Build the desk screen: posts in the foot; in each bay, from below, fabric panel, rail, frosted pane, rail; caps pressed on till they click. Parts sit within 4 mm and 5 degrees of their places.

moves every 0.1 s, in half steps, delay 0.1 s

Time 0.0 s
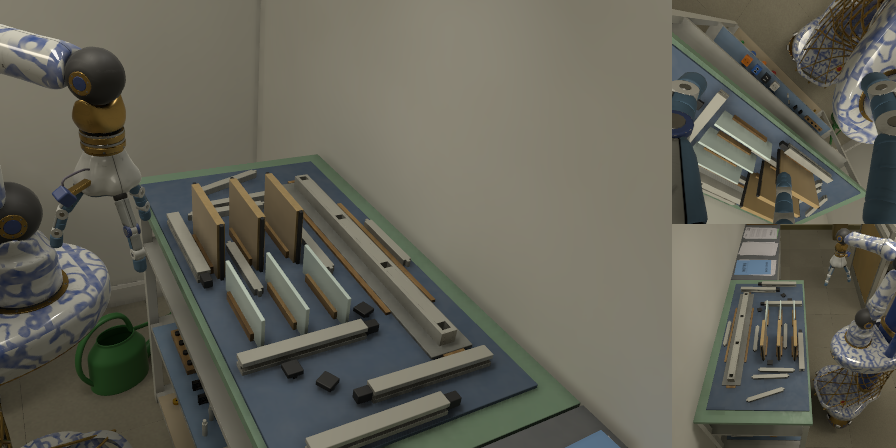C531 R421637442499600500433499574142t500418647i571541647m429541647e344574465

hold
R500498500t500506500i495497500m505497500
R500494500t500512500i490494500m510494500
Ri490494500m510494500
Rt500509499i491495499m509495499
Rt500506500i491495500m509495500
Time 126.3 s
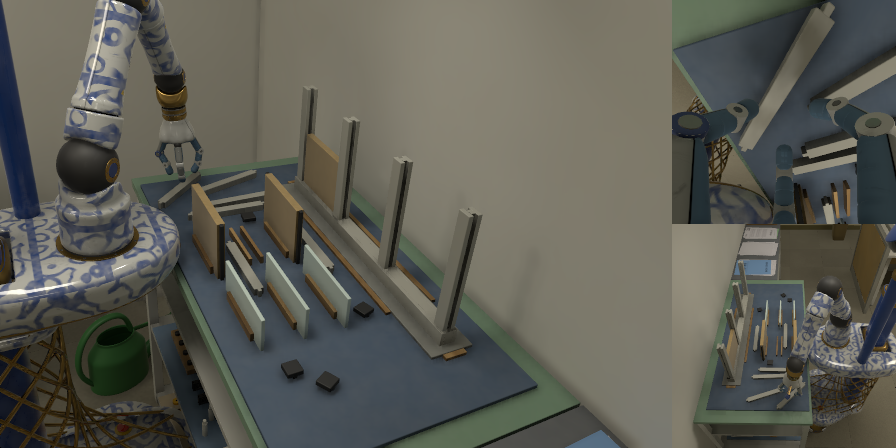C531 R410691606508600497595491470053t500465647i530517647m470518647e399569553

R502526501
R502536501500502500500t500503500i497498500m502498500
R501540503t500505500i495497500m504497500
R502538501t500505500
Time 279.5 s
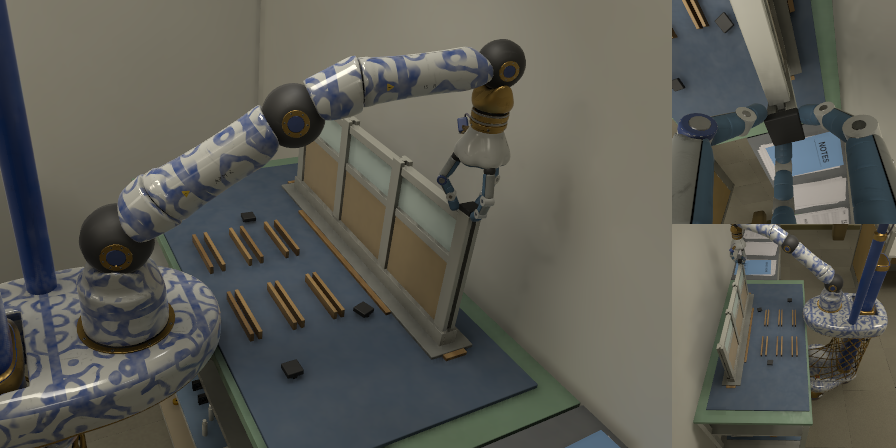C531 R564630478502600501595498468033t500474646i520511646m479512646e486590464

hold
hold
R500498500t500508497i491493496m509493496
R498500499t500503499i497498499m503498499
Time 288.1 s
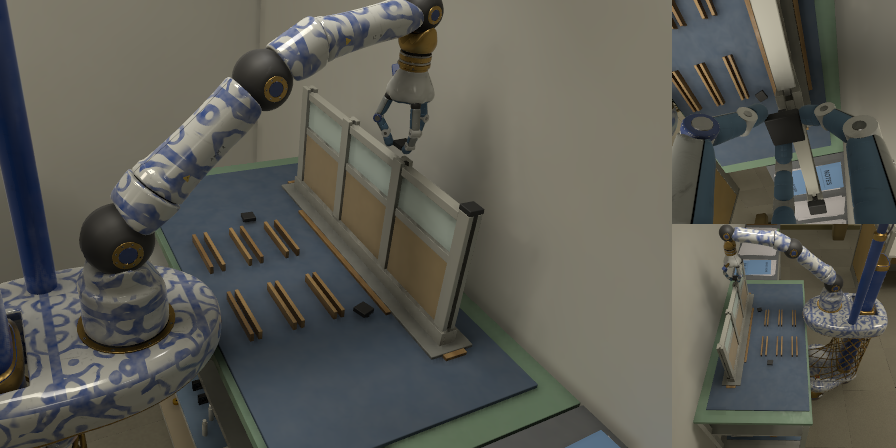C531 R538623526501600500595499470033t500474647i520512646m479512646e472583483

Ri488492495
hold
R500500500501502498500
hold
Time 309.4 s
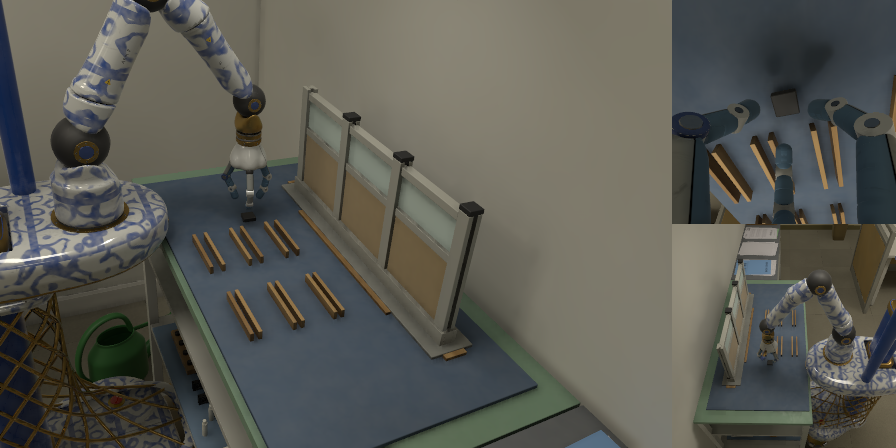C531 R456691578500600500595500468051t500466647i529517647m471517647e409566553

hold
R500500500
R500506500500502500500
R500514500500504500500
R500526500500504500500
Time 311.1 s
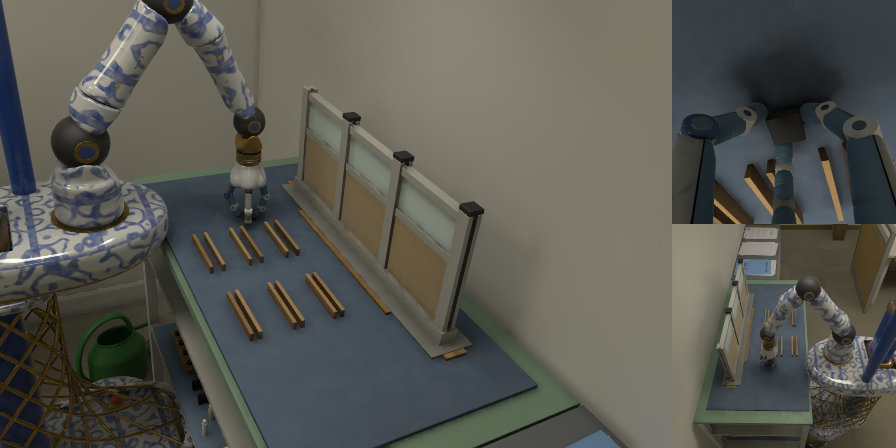C531 R456703579499600500593501464036t500474647i522512647m477513647e418572559

Rt500510496
hold
hold
R500494500t500510496m513492494
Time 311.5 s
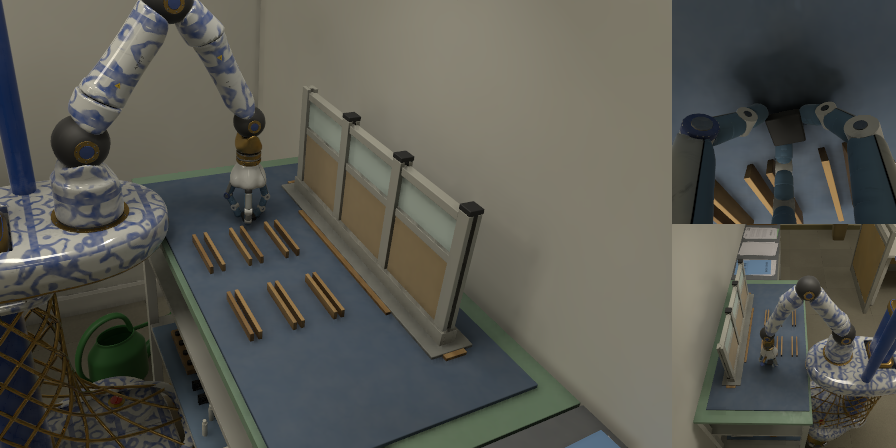C531 R456703579499600500593501464033t500475646i521512646m479512646e418572559

R499486502i488493495
R497474501
R498464499i488492494
R501458498t500511496m513491494
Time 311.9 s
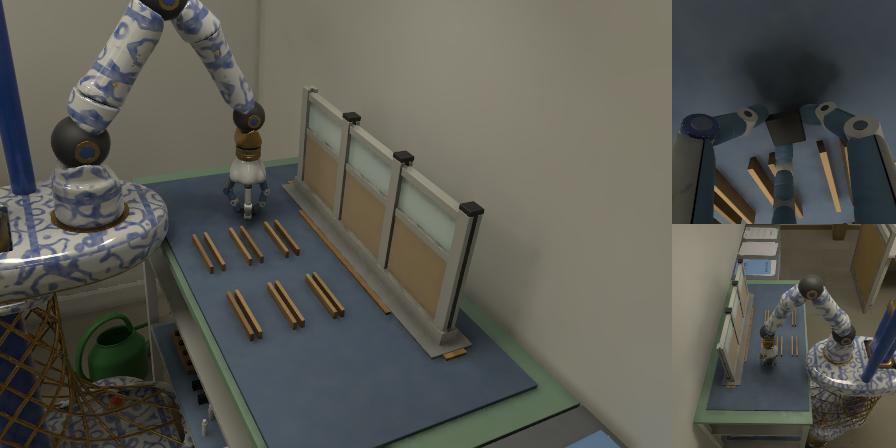C531 R455700579499600500593501464033t500475646i521512646m479512646e415570558

R502460501
R500470500
R500482500
R500492500
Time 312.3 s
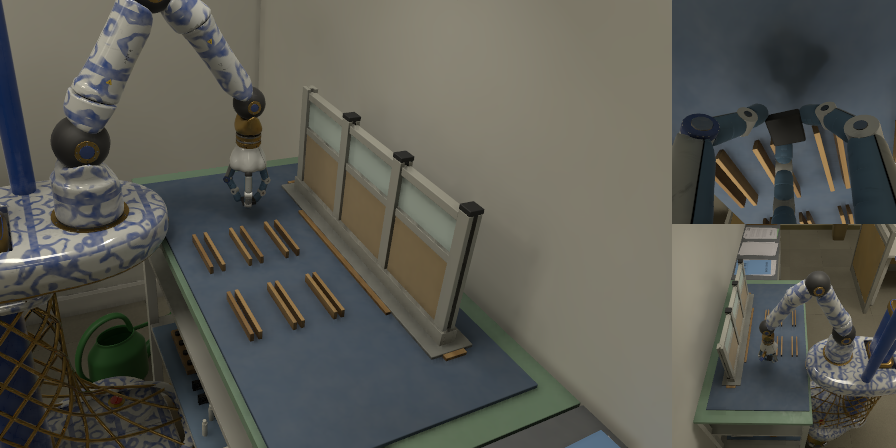C531 R456691579499600500593500464033t500475646i521512646m479512646e410566555

hold
hold
R500490500500496500500
R501476503500490500500
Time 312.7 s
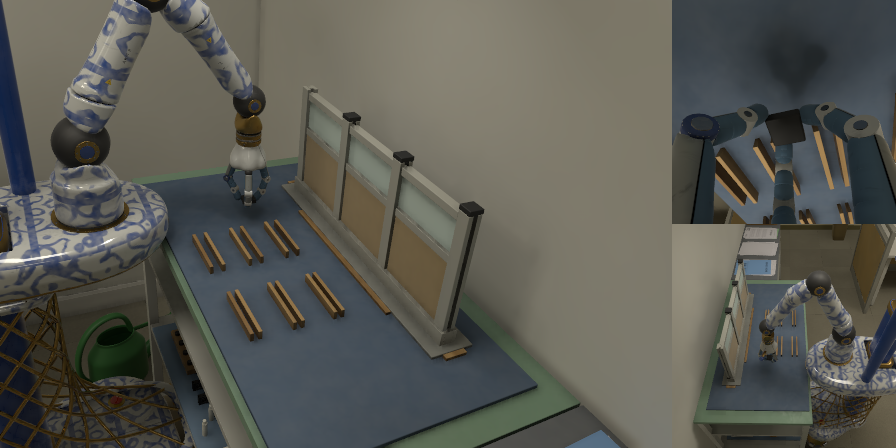C531 R456691579499600500593501464033t500475646i521512646m479512646e410566554

R503458506500480500500
R508440511500470500500
R514422516500458500500
R518408526498446499500
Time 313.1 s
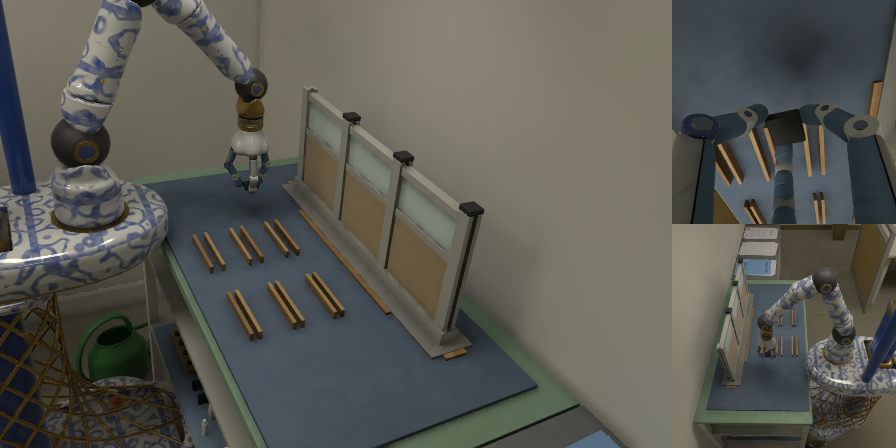C531 R457680581500600500598500482033t500475646i521512646m479512646e405563551

R523402533498442499500
R530400541498440499500
R535402546498440499500
R539406550498442499500
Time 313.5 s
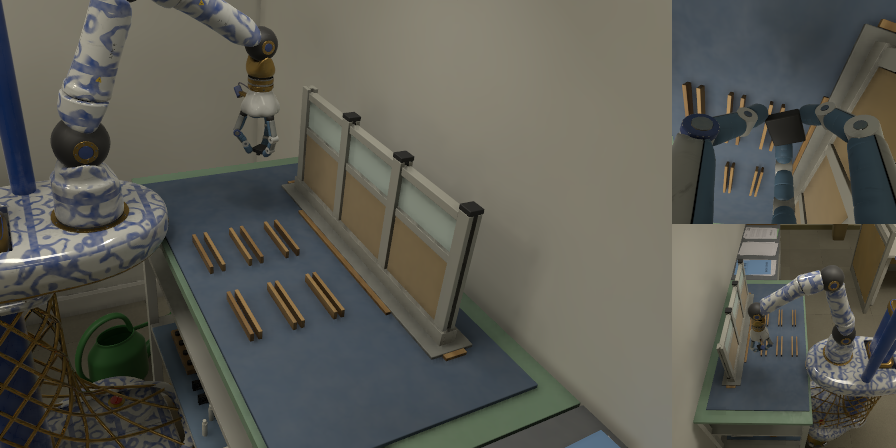C531 R462660587501600499598499521033t500475646i521512646m479512646e400561548

R540410556500444500500
R543414559500446500500
R547418561498448499500
R547426564499448497500
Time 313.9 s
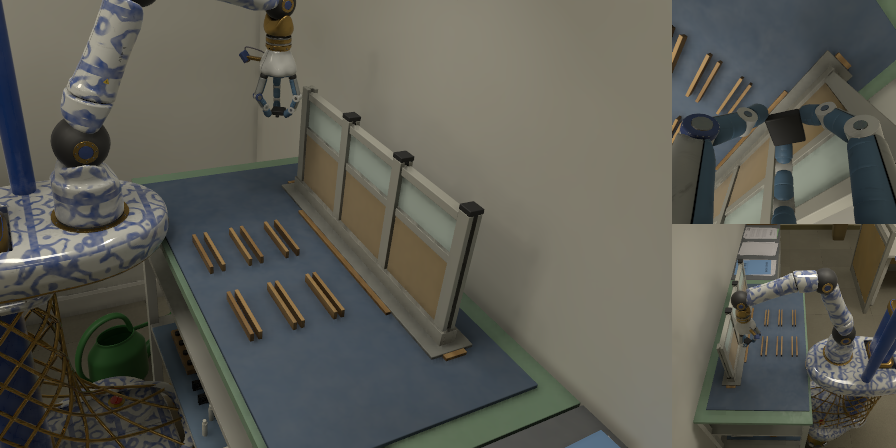C531 R472637601502600499577499564033t500475646i521512646m479512646e405563552

R551440570501448498500
R554454570501450498500
R549470565501454498500
R540484556501462498500
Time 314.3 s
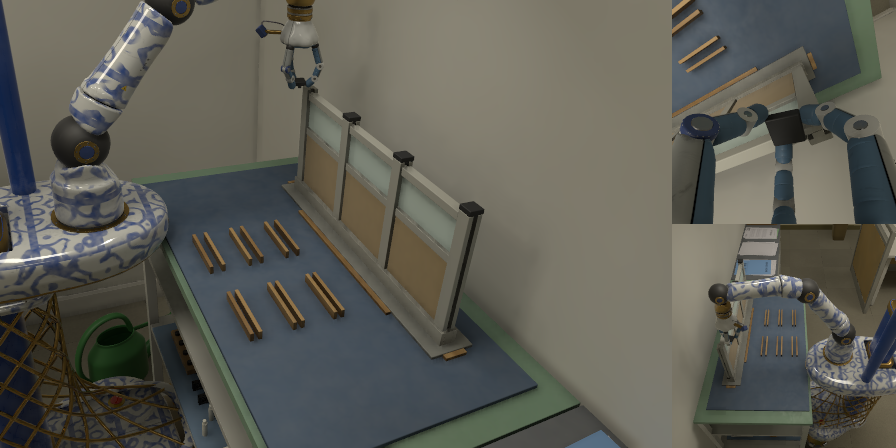C531 R483624615503600500547499588033t500475646i521512646m479512646e418573562

R530496541501474498500
R520502527501484498500
R510502512i489492495m512490494
hold
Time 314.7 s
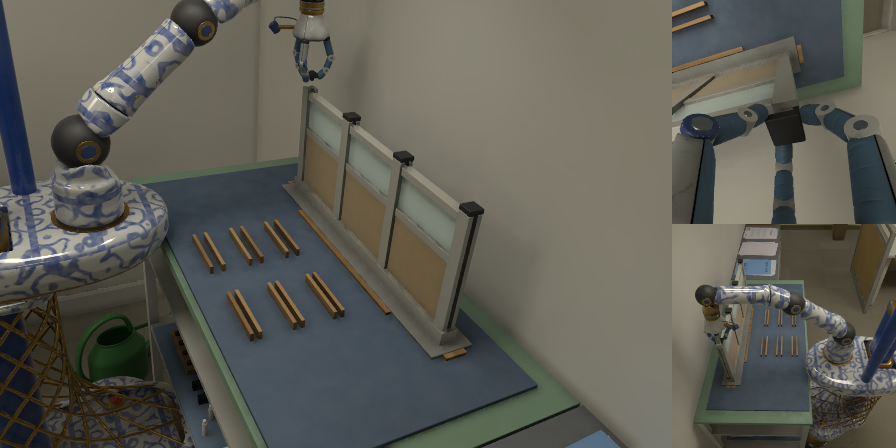C531 R488623623503600501530498595033t500475646i521512646m479512646e428585571

hold
R501510503499498502500
R503520504498498504500
R503522504498500504500
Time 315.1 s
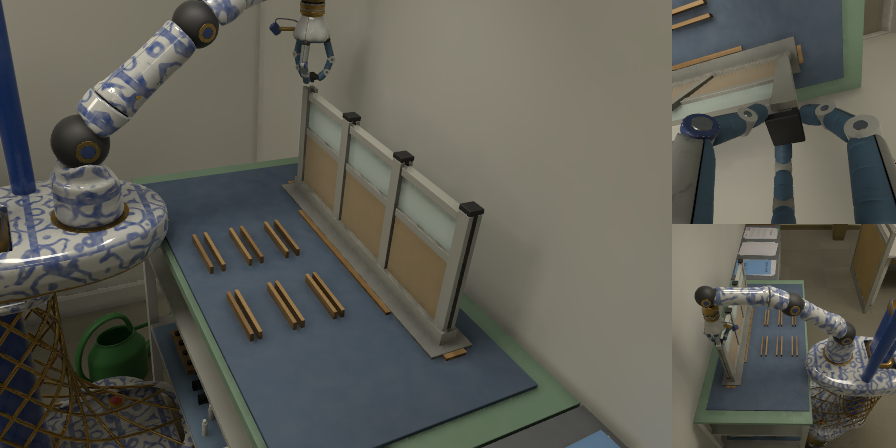C531 R489625623502600501529499596033t500475646i521512646m478512646e428586572

R502518501498500504500
R500512500498500504500
R500510500
R500512500
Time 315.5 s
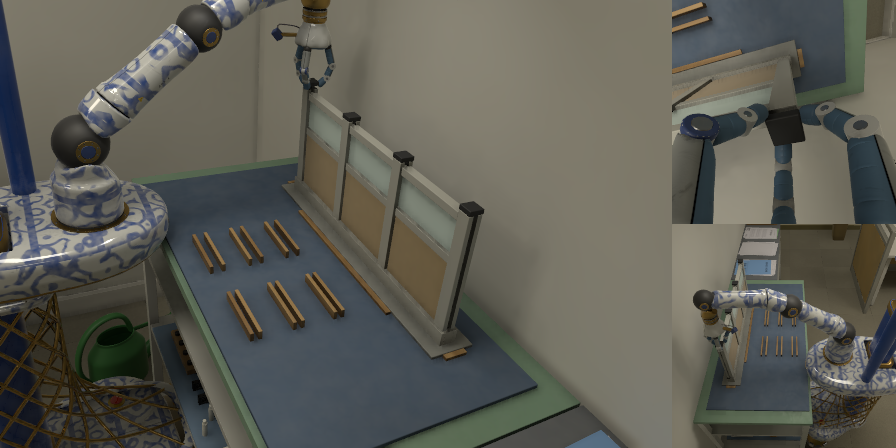C531 R489628624500600499529501596033t500475646i521512646m478512646e430589573

R500512500
R500512500
R500512500
hold
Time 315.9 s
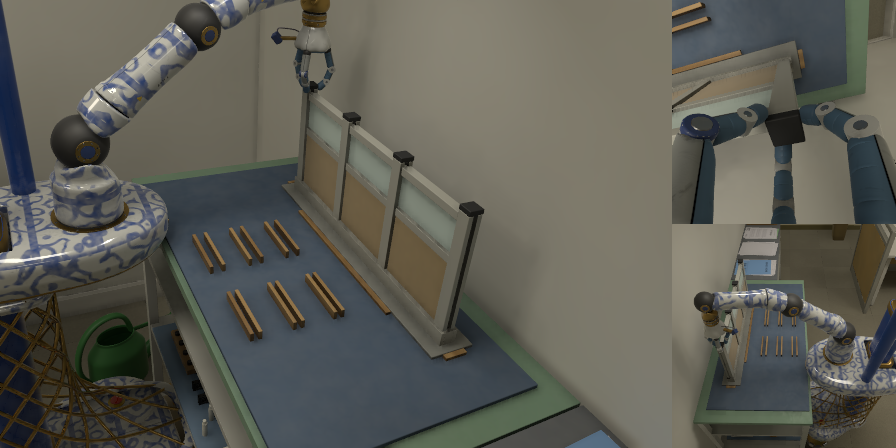C531 R489630624500600499529501596033t500475646i520512646m479512646e430588573

hold
R502502501
R502496501
R499496502
hold
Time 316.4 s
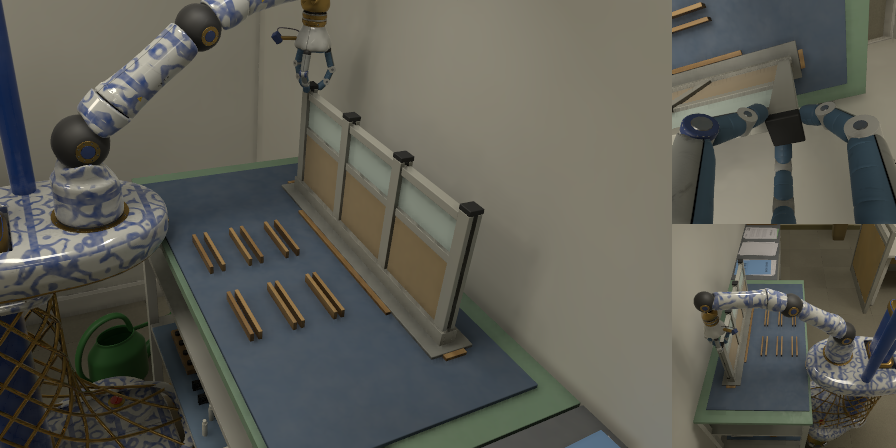C531 R489630624500600499529501596033t500475646i521512646m479512646e430588573

Ri490491495
hold
Rt500509497i492493497m510493496
R501500498t500503499i497498499m503498499
Rt500499500i500501500m499500500
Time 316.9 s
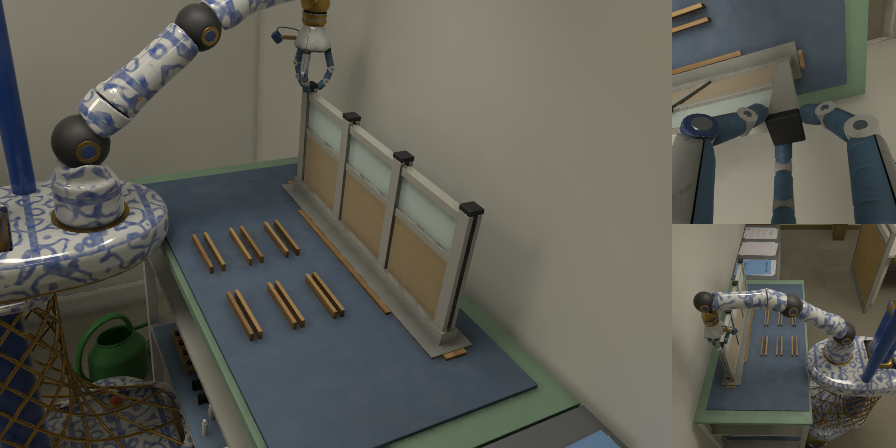C531 R489630624500600499529501596034t500474646i521512646m479512646e430588573

R500502500t500499500i501501500m499500500
Rt500498500i502501500m498501500
Rt500498500i502501500m498501500
Rt500494500i505503500m494503500
Rt500494500i506503500m495503500
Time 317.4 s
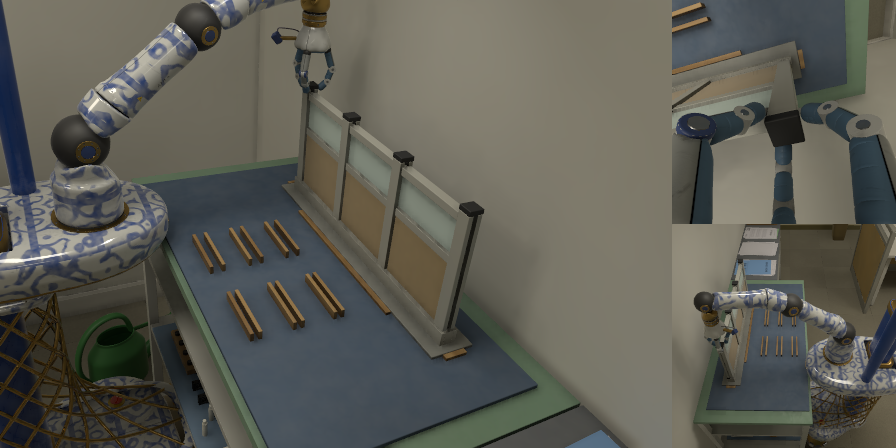C531 R489630624500600499529501596039t500471647i523513646m476513647e429588573

Rt500496500i505503500
hold
R500498500m499501500
R498488499
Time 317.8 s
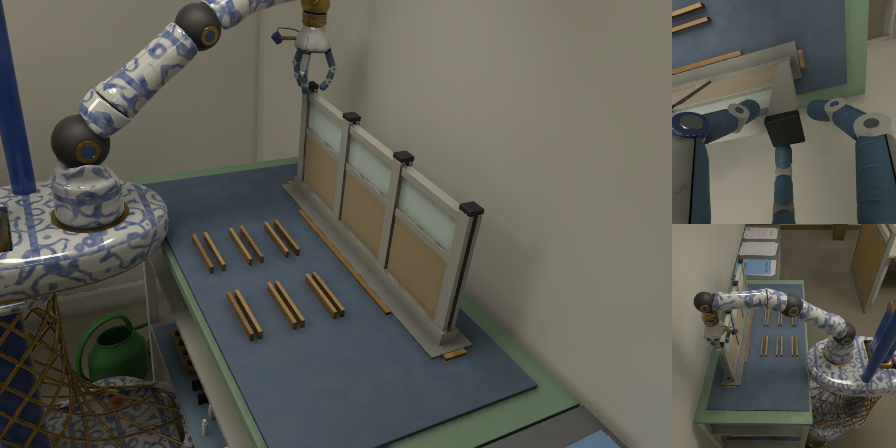C531 R489630624500600499529501596050t500467647i528516647m471516647e429588573

R494478499
R483468493
R471460487
R452456474
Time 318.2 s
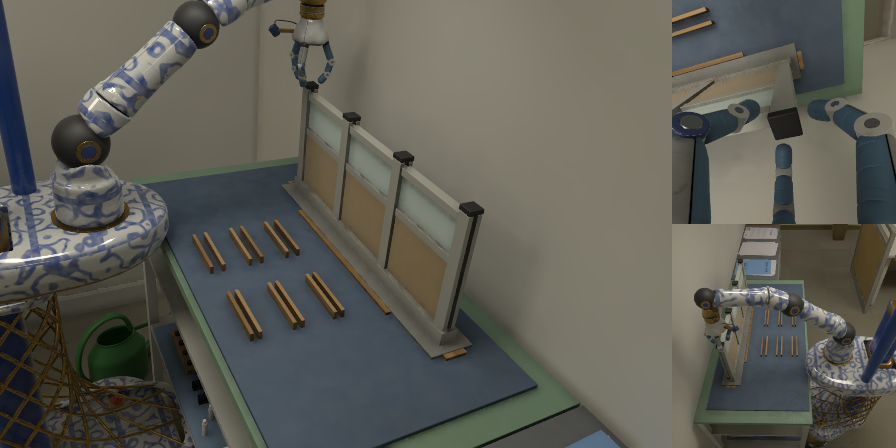C531 R486625623500600499529501596051t500467647i529517647m471517647e428587572

R435454465
R421460457
R413470455
R420478459
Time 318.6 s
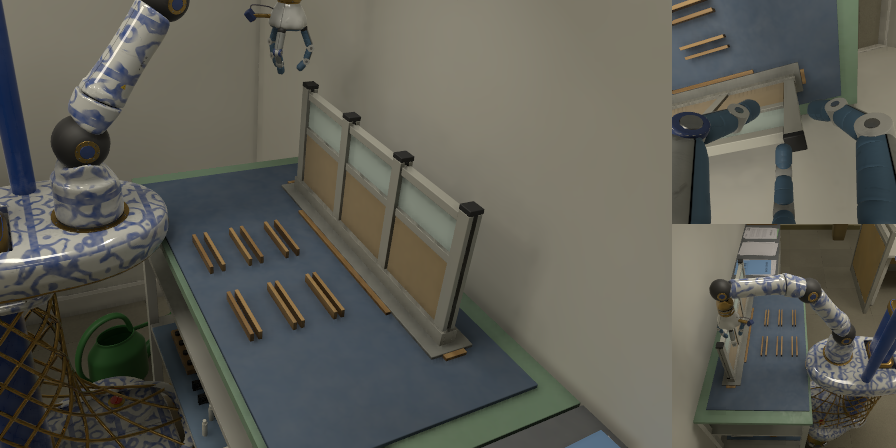C531 R471616615500600500529500596051t500467647i529517647m471517647e416572562

R435484465
R456488476
R475492487
R489496494
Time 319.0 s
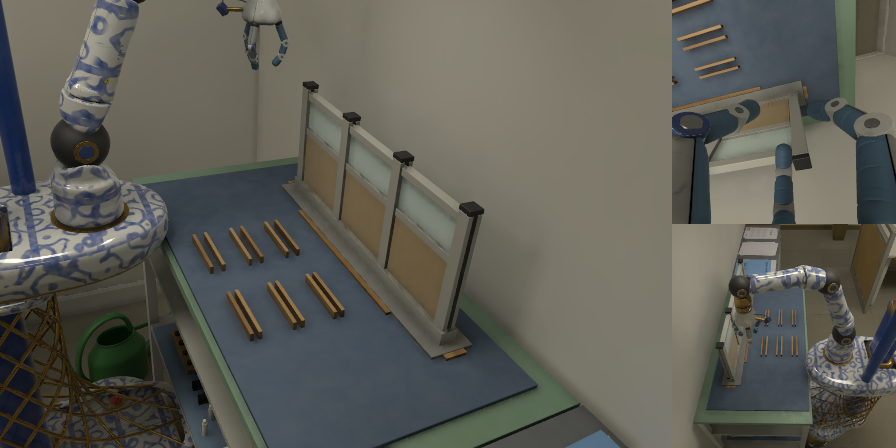C531 R458613608500600500529500596051t500467647i529517647m471517647e402562552

R496500498
hold
hold
hold
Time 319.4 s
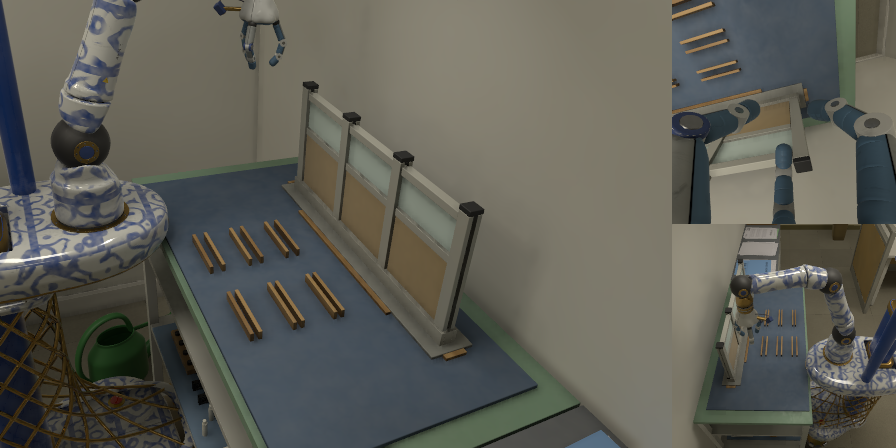C531 R457613608500600499529501596051t500467647i529517647m471517647e400562551

hold
hold
hold
hold
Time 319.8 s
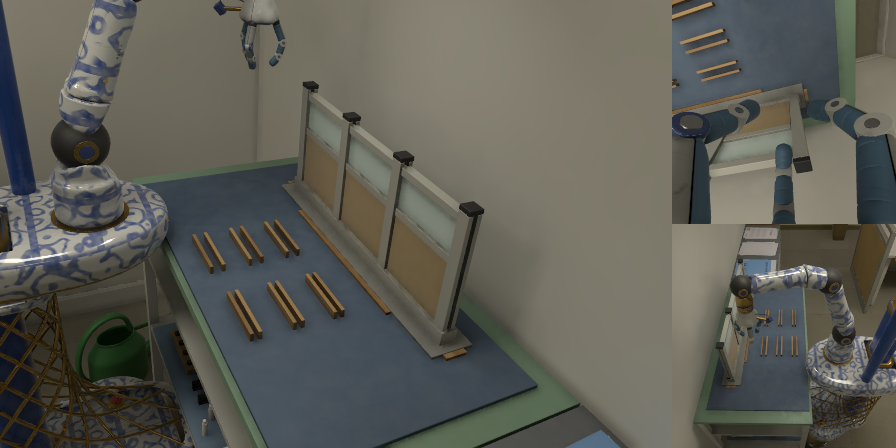C531 R457613608500600499529501596051t500467647i529517647m471517647e401562551

done
